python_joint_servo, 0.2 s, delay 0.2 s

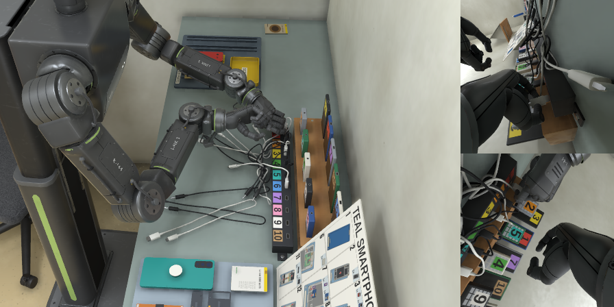R joints 24 7 -75 98 -62 -72 6, 484 55 140, 85 -51 -14, 53 83 17, 5, tips 15 27 91, 15 52 92, 5 36 62, -9 34 55, -18 33 50. L joints 3 36 -25 96 -76 16 43, 535 176 49, 90 -4 -43, -5 98 -20, 2, tips 11 -29 91, 15 -49 93, 6 -37 53, -9 -37 47, -19 -35 43. Torso joints 792. Base. Camera 492 -991 1109, -7 70 -71, 99 11 0
right.servo_j([0.422, 0.125, -1.311, 1.702, -1.086, -1.251, 0.101])
right.gripper.move(0.005)
right.move_thumb(0.015, 0.027, 0.091)
right.move_index(0.015, 0.052, 0.092)
right.move_middle(0.005, 0.036, 0.062)
right.move_ring(-0.009, 0.034, 0.055)
right.move_little(-0.018, 0.033, 0.050)
left.servo_j([0.044, 0.633, -0.441, 1.675, -1.328, 0.286, 0.742])
left.gripper.move(0.002)
left.move_thumb(0.011, -0.029, 0.091)
left.move_index(0.015, -0.049, 0.093)
left.move_middle(0.006, -0.037, 0.053)
left.move_ring(-0.009, -0.037, 0.047)
left.move_little(-0.019, -0.035, 0.043)
torso.move(0.792)
base.move(0.000, 0.000, 0.000)

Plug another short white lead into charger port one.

right.servo_j([0.421, 0.127, -1.311, 1.705, -1.086, -1.251, 0.100])
right.move_thumb(0.015, 0.027, 0.090)
right.move_little(-0.018, 0.033, 0.051)
left.servo_j([-0.003, 0.552, -0.374, 1.742, -1.879, 0.289, 1.179])
left.gripper.move(0.000)
left.move_thumb(0.017, -0.050, 0.077)
left.move_index(0.020, -0.027, 0.077)
left.move_ring(-0.009, -0.037, 0.046)
left.move_little(-0.018, -0.035, 0.043)
